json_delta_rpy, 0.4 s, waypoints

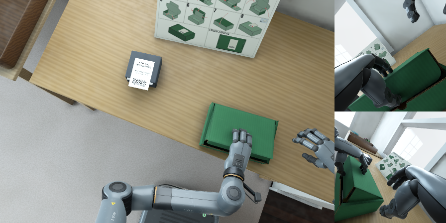R 545 -244 947, 18 39 -90, 58 70 42, 53, tips 17 12 124, 27 81 125, 6 82 124, -16 83 121. L 501 -62 874, 41 1 -91, -91 -2 -41, 59, tips 17 -10 124, 27 -85 125, 6 -86 124, -16 -82 121. Base. Camera 381 167 1888, 15 5 -99, 30 -95 0

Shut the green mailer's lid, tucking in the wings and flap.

{"right": {"thumb": {"thumb_x": -0.1, "thumb_y": -0.1, "thumb_z": 0.0}, "index": {"index_x": -0.2, "index_y": 0.0, "index_z": 0.0}, "middle": {"middle_x": 0.0, "middle_y": 0.3, "middle_z": 0.1}, "ring": {"ring_x": -0.2, "ring_y": -0.2, "ring_z": 0.0}}, "left": {"position": {"x": -8.9, "y": 1.1, "z": -6.1}, "rotation": {"roll": -0.4, "pitch": 15.0, "yaw": -0.1}, "grip": 0.55, "thumb": {"thumb_x": 0.0, "thumb_y": -2.6, "thumb_z": 0.2}, "index": {"index_x": -0.1, "index_y": 3.7, "index_z": 0.0}, "middle": {"middle_x": 0.0, "middle_y": 2.9, "middle_z": 0.0}, "ring": {"ring_x": -0.1, "ring_y": 0.5, "ring_z": -0.1}}}
